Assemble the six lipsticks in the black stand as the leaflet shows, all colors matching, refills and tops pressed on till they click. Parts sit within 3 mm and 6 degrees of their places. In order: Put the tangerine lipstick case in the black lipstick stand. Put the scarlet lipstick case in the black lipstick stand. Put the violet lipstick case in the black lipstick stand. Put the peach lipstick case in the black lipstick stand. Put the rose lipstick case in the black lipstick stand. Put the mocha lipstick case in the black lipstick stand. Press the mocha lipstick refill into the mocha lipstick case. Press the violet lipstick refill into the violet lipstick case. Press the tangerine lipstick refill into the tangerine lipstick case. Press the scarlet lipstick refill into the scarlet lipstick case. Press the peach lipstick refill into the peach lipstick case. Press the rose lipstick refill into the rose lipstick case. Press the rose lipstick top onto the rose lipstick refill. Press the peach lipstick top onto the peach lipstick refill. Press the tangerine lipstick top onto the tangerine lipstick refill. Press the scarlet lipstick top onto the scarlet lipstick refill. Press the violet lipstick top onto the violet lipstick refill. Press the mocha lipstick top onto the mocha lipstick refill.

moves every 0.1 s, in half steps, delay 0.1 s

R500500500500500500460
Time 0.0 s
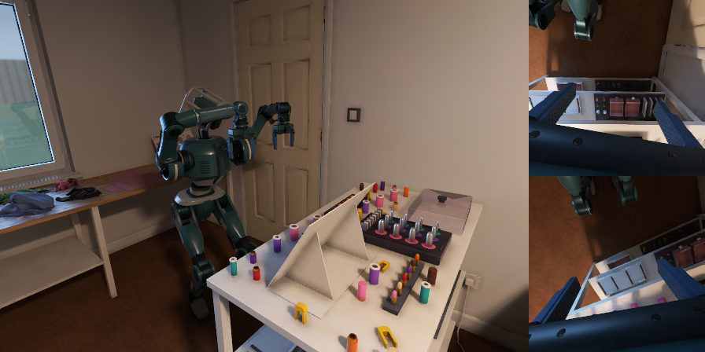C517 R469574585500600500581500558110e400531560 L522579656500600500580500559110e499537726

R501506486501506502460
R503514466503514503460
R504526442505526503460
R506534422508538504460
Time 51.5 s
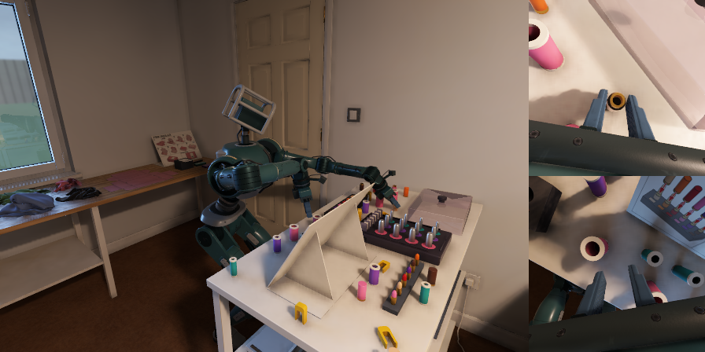C517 R539626529521598500502500400033e481564471 L655641583562578507511500401024e575603638

hold
L499496498
L496476498
L489454496500502500500
L464436493500506500500
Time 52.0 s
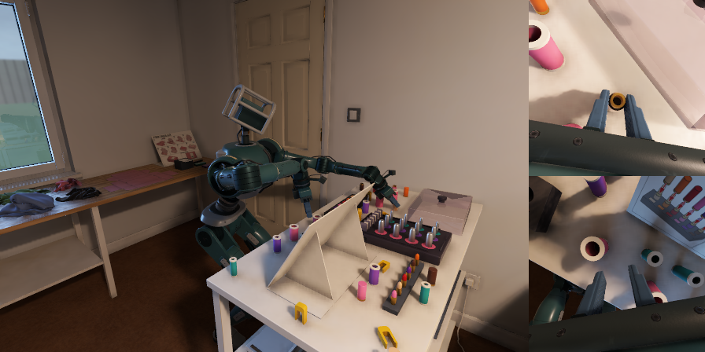C517 R539626529521598500502500400033e481564471 L654639583562578507511500401022e575602639

L436432491500510500500
R500500500 L417436493500512500500
L409450502501514502500
L410468529500516503500
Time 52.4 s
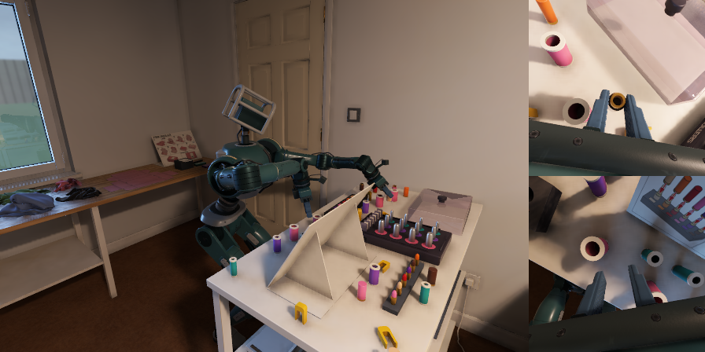C517 R539626529521598500502500400033e481564471 L643626581563577502504500400022e577599645

L417482560500516503500
L431498583500514503500
L440508591500514503500
L450524587501512502500
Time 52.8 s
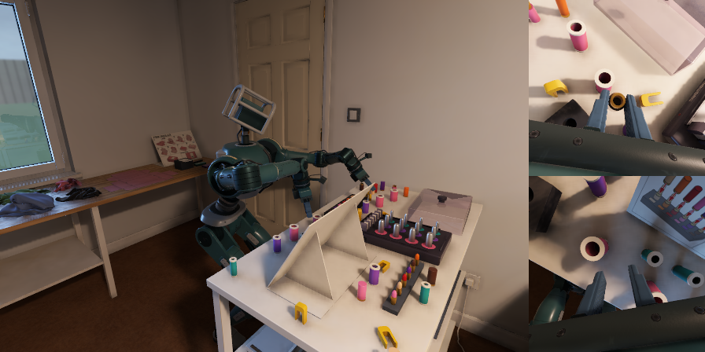C517 R539626529521598500502500400033e481564471 L627620589563577496494500400022e575600663

L459538573501510502500
L474546544
L488544520498504501500
L497530505
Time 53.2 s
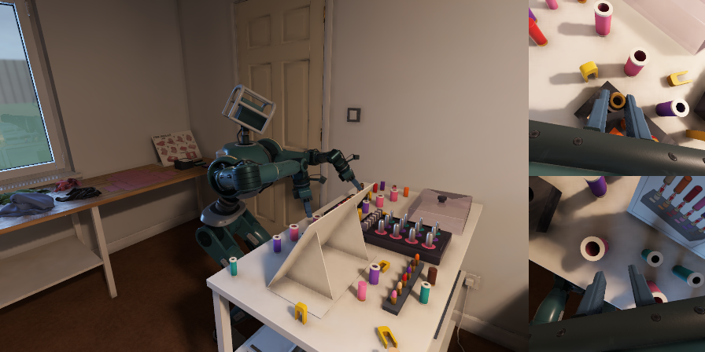C517 R539626529521598500502500400033e481564471 L617627606562578491485500401022e568603681

L498512501500500500500
hold
hold
hold
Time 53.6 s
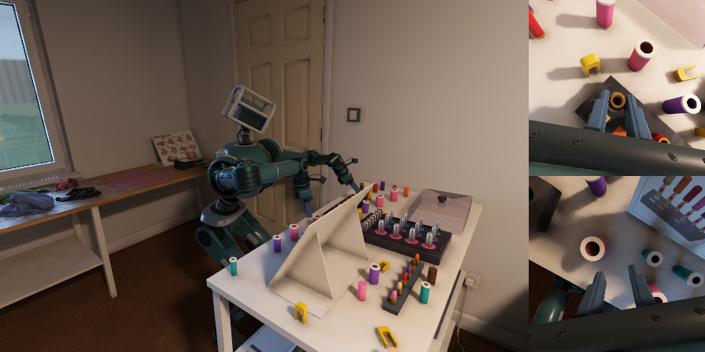C517 R539626529521598500502500400033e481564471 L616631606562578490485500401022e566604683

L504502502
L508506504
L505508503
L501510502
L500510500
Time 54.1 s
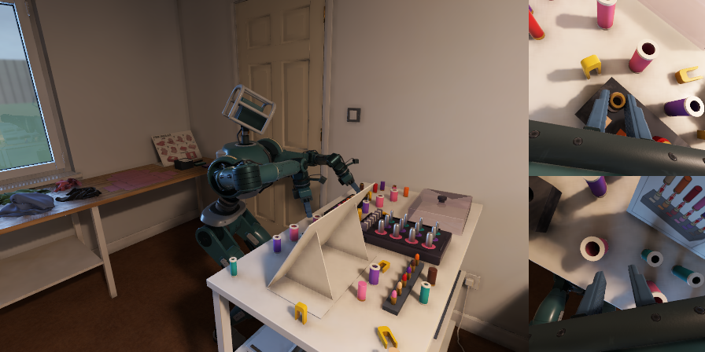C517 R539626529521598500502500400033e481564471 L618632607562578490485500401022e566604683

L500510500
L500508500
L500508500
L500510500
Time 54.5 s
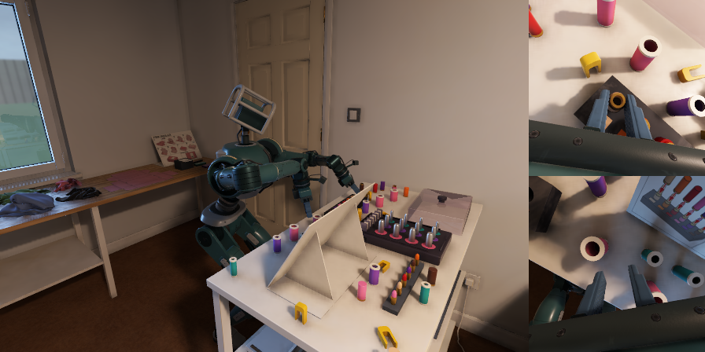C517 R539626529521598500502500400033e481564471 L617634607562578490485500401022e566605683

L500510500
L500510500
L500508500
hold
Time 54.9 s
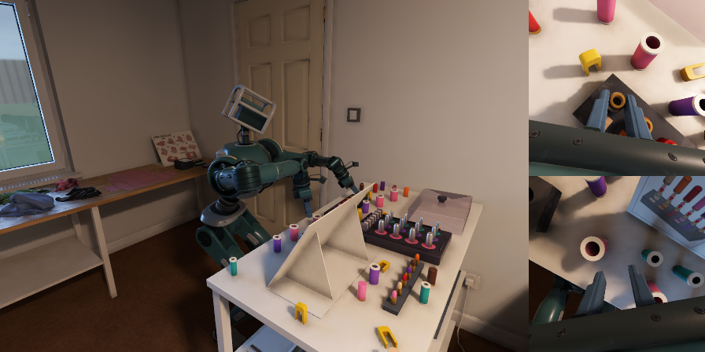C517 R539626529521598500502500400033e481564471 L617636607562578490485500401022e566606683

hold
hold
L500500500500500500511
hold
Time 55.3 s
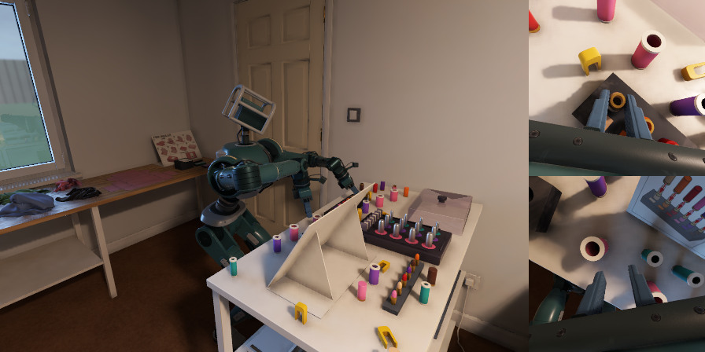C517 R539626529521598500502500400033e481564471 L617636607562578490485500401023e565606683

hold
hold
L500492500
L500474500
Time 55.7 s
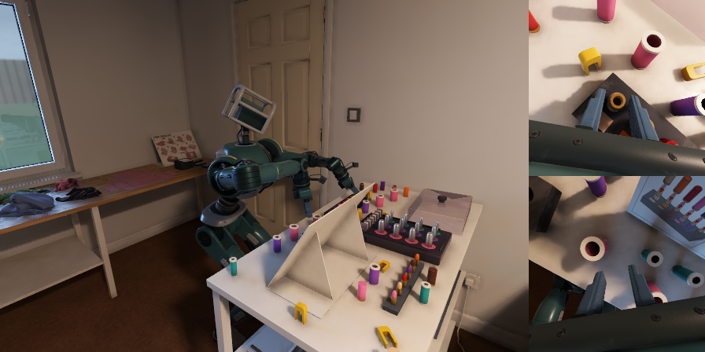C517 R539626529521598500502500400033e481564471 L617636607562578490485500401033e565606683

L505456503
L518446509500498500500
L543450524500494500500
L570462538500492500500
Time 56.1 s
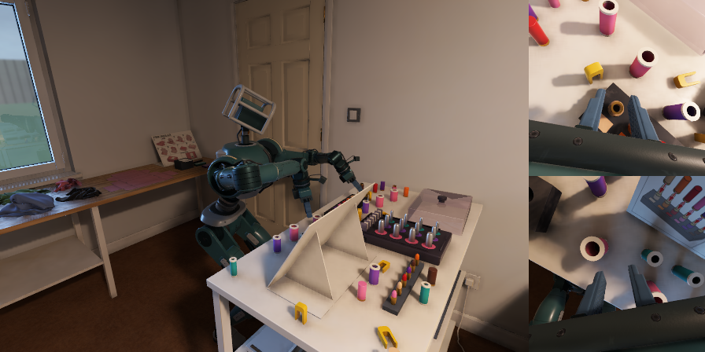C517 R539626529521598500502500400033e481564471 L619628608562578490485500401033e567603683

L590476550500490500500
L597488555502490499500
L600494556502488499500
L601498557502486499500
